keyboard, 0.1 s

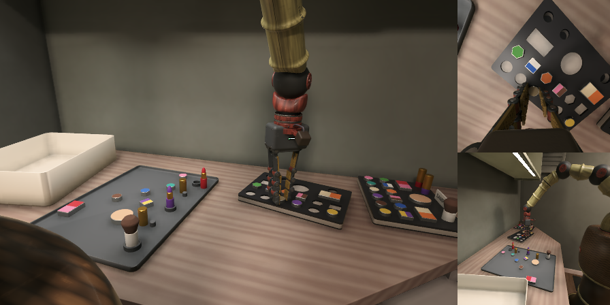R 141 307 623, 0 100 0, 96 0 27, 24. Base. Camera 350, 1 31 95, 100 -2 0

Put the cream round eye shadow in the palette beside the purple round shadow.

> z15
